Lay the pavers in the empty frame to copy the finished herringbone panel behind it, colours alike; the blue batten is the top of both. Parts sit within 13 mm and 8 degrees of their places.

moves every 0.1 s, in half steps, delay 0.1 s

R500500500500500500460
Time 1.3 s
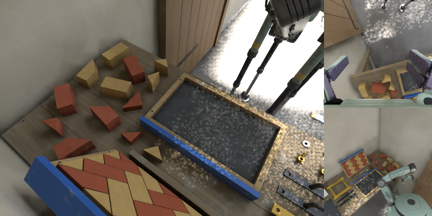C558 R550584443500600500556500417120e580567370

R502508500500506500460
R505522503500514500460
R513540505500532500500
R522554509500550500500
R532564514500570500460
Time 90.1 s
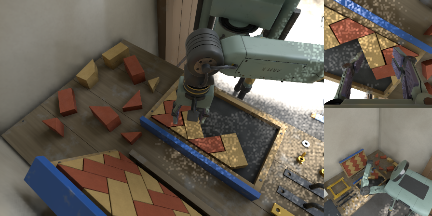C558 R512626326500600500403500525064e600582324

R396500563501530502500e384508448
R397500565501530502500e377516452
R398502563501528502500e378502470
R406504560500526500500
R418510552501524502500e403500492
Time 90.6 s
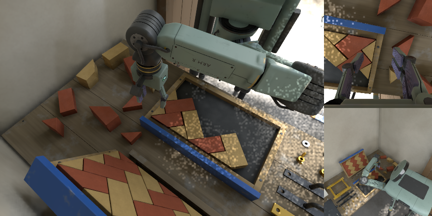C558 R485626343501600500413501549064e568582315

R436514538501518502500e421520489
R461512522501510502500e446528489
R478508511501506502500e470520492
R492502502e491508497
hold
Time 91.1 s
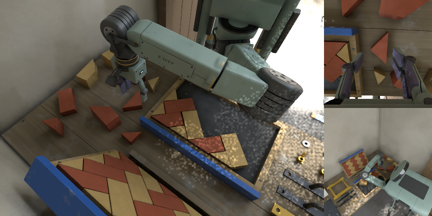C558 R474629349500600500419500558064e555586313

hold
hold
R501510502
R499522502
R498532501
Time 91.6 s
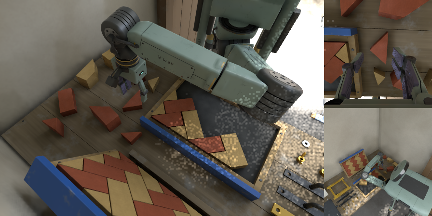C558 R474631349500600500418500558064e555587312

R498538501
R501538502
R500534500
R500522500
R500514500
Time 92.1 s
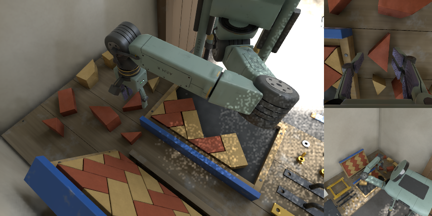C558 R474640350500600500418500558064e555590311

hold
hold
R500500500
hold
R500500500500500500477
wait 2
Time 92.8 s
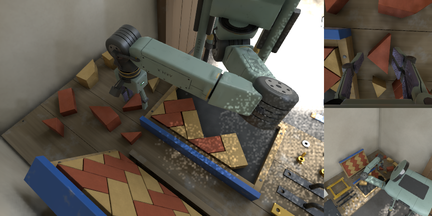C558 R474641350500600500418500558061e555590311

hold
hold
hold
R500498500
R500488500
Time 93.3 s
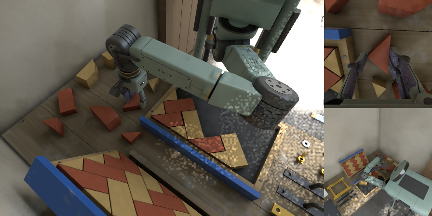C558 R474641350500600500418500558050e555590311

R502472499
R510452493500502500500
R522436483500506500500
R542434466500512500500e542494502
R561442452500516500500e562508498
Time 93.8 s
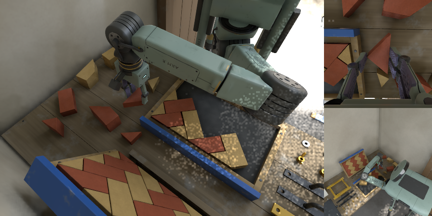C558 R479628346500600500421500562050e561587312

R581462436500522500500
R597482426499526498500e609510508
R600496423499528498500e619504520
R600498423499528498500e619498533
R603500420500528500500e616496544
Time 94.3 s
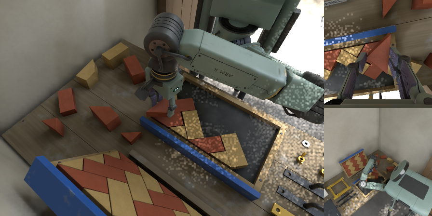C558 R504623327500600500438499579050e589590315

R601500421500528500500e605496549
R603500420498528499500e594504548
R599500421498528499500e580498551
R601500419499528498500e573496553
R603500420500528500500e562496552
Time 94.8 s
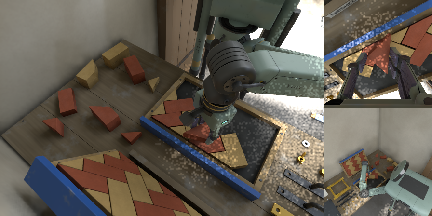C558 R531623305500600501460499592050e614590329

R601502421498528501500e553494551
R597506422498528499500e541498540
R586514432499524498500e531510526
R571522445499520498500e522500525
R548520460498514499500e515494521
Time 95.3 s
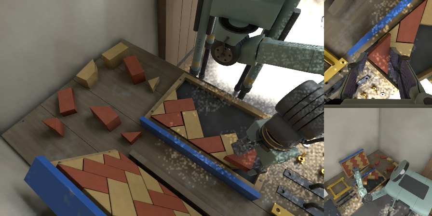C558 R554625288499600501481499598050e624591337

R528512475498508499500e509500510
R512506490500504500500e502504501
R503502497500502500500
hold
hold
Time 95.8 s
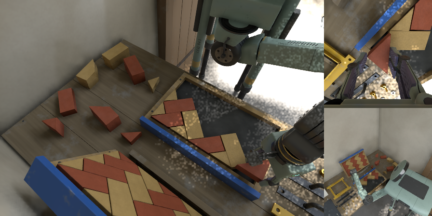C558 R560627283500600500487500599050e626591340

hold
R500504500
R498510501
R498512499
R499510498
R500510500
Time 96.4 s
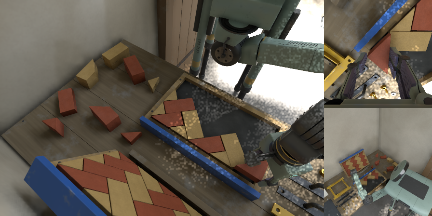C558 R560629283500600500487500599050e626592340

R501510502
R499510502
R499508504
R499506504
R501506502
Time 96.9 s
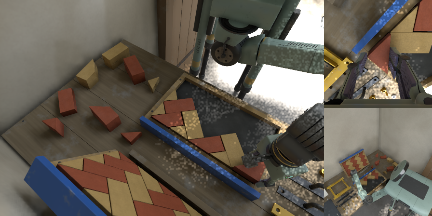C558 R560632284500600500487500599050e627593340

R500508500
R500510500
R500510500
R500510500
R500508500
